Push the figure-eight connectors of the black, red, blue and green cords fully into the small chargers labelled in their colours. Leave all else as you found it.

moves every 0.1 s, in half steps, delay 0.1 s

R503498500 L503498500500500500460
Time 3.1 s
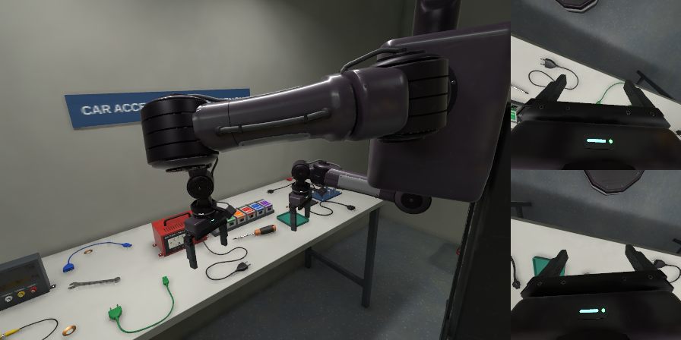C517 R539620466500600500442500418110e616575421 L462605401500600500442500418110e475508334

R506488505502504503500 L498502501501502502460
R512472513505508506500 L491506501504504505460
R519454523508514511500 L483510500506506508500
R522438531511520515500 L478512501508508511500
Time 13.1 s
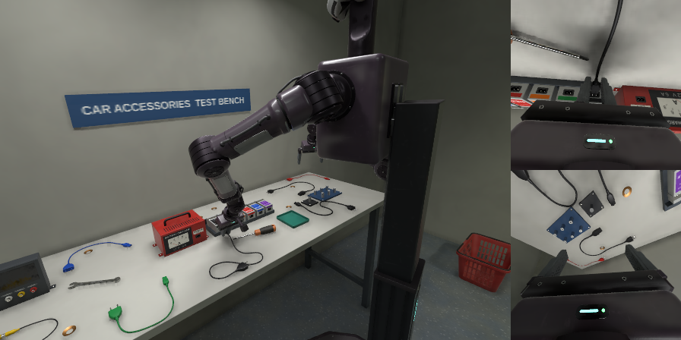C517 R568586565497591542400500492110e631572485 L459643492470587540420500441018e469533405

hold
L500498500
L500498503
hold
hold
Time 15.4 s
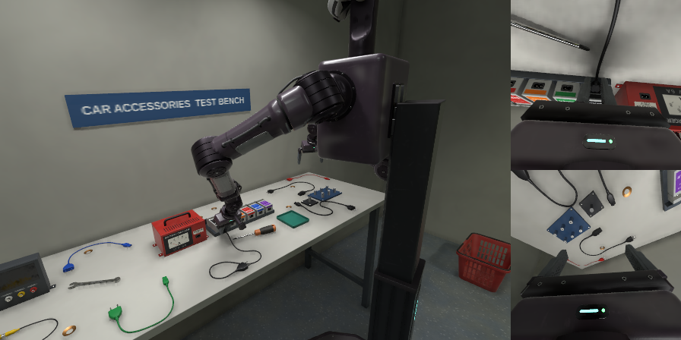C517 R569586564497591542400500492110e631572485 L456643496470586541420500440018e470534408

L485498521
L483498524
L480496527e501498522
L480496527
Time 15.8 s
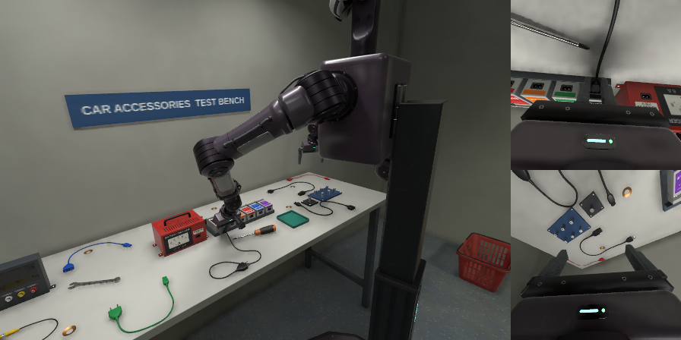C517 R569586564497590542400500492110e631572485 L456643496471587539420500440019e470534410

hold
hold
hold
L481496526
L479496530
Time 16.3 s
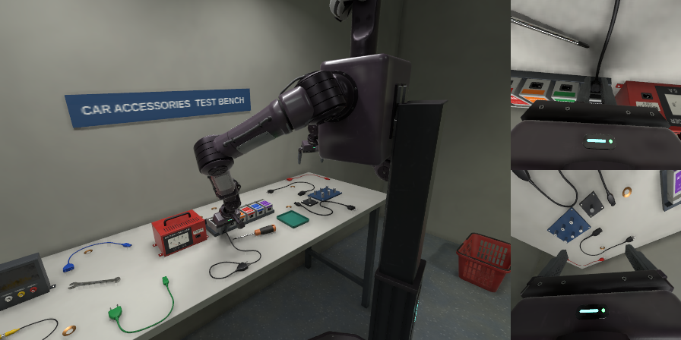C517 R569585564497590542400500492110e631572485 L455643497471587539420500440018e470534411

L478496531
L479496530
L483494527
hold
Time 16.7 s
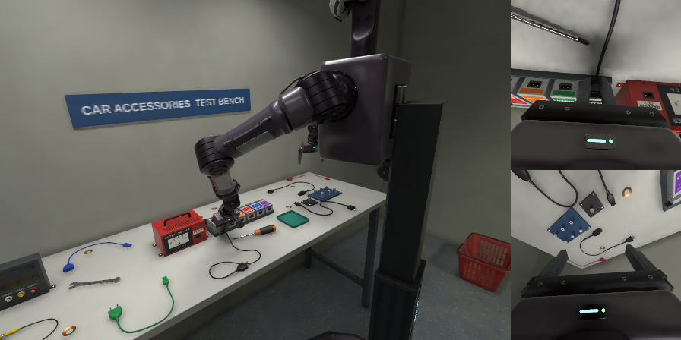C517 R569586564497590542400500492110e631572485 L455643498471587539420500440018e470534412

hold
L488494518
L496494508
L501494502
L506494495
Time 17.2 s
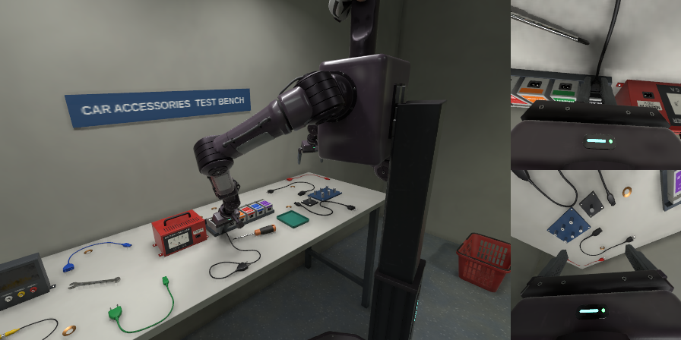C517 R568586565497591542400500492110e631572486 L455643498471587540420500440018e470534410

L506494495
hold
L506494498
L504494499
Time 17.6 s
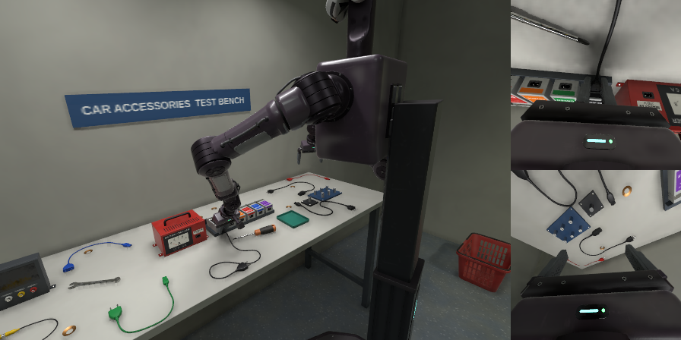C517 R568586565497591542400500492110e631572485 L455643498470586541420500440018e470534410

hold
hold
L502498499500500500500
hold
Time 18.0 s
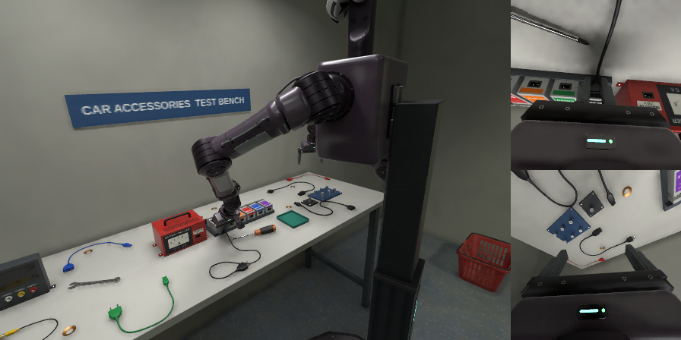C517 R568586565497591542400500492110e631572485 L455643498470586541420500440018e470534410

hold
hold
L502498496500500500516
hold
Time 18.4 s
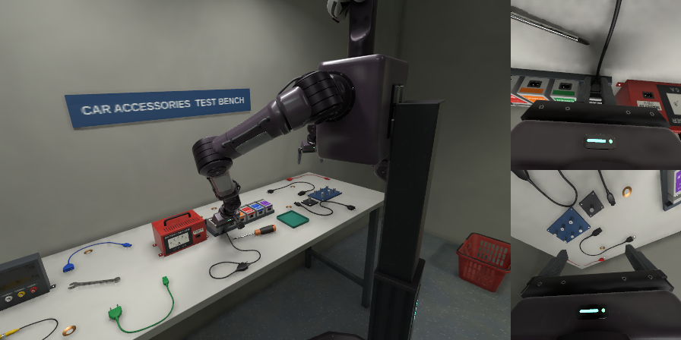C517 R568586565497591542400500492110e631572485 L455643498470586540420500440018e470534410

hold
hold
L502498499
hold
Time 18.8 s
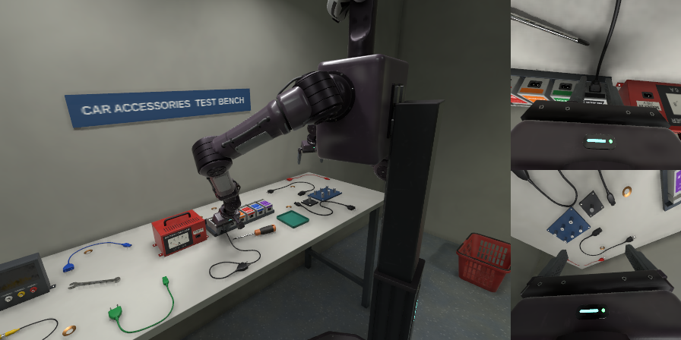C517 R568586565497591542400500492110e631572485 L455643497470586540420500440034e470534410

hold
hold
hold
R520504503500514500460 L505480494501500502500
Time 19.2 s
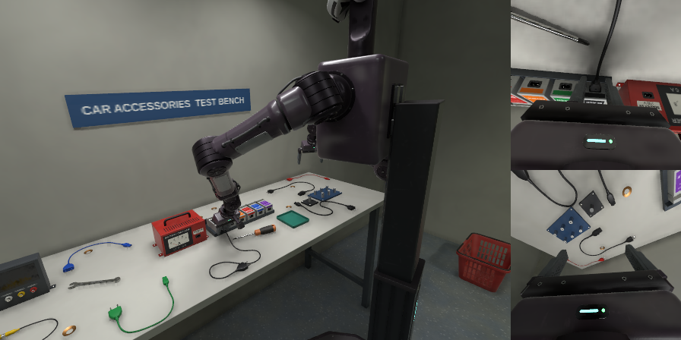C517 R568586565497591542400500492110e631572485 L455643498470586540420500440034e470534410

R537512508498530501460 L509462489
R554520510496544501460 L511448485
R567524514496552501500 L512440482
R573526516497558500500 L504432478500502500500e483460466
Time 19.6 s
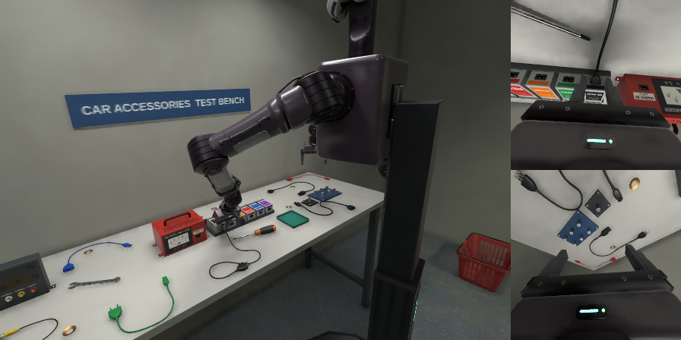C517 R577589567507591540402500517108e636570487 L457634495469586541420500440034e467529403

R575526515497562500460 L496426474500506500500
R573528516497564502460 L491424470499508498500
R573528516497562502500 L486426471499508498500
R574526513497562502500 L483426470500508500500
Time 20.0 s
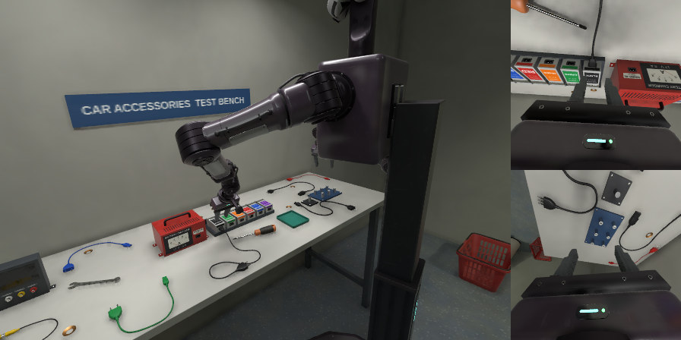C517 R593596571523593530421500561070e640569490 L455618489472586542417500444034e464520392

R574526513498562504500 L481426470500508500500e496456456
R571528513498562504500 L479426468499508498500
R571528513498564504500 L481426470499508498500
R570526516500562503500 L481428470497510500500
